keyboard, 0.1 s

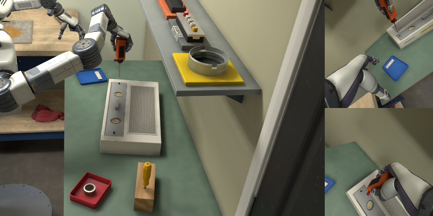R -115 903 1772, 0 100 1, 90 0 44, 35, tips 20 22 124, 21 73 126, 3 72 125, -12 70 121, -28 68 109. L -383 951 1933, 1 100 0, -100 1 -9, 96, tips 15 13 123, 24 -106 124, 6 -106 126, -10 -40 66, -21 -39 60. Base. Camera 1179, 6 57 82, 99 -10 0

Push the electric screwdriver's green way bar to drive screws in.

R> x15
